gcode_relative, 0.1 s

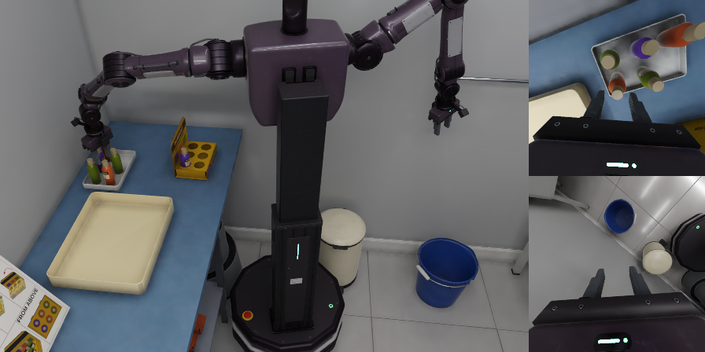R 135 -598 1043, 14 -21 -97, -45 86 -26, 44. L 259 695 940, 0 0 -100, 80 -60 0, 44. Base. Camera -1246 249 2109, 74 -9 -66, -13 -99 -1

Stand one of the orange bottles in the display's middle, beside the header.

T1 G91 G1 X0.3 Y0.1 Z0.0
T2 G91 G1 X-0.1 Y-1.0 Z-9.1
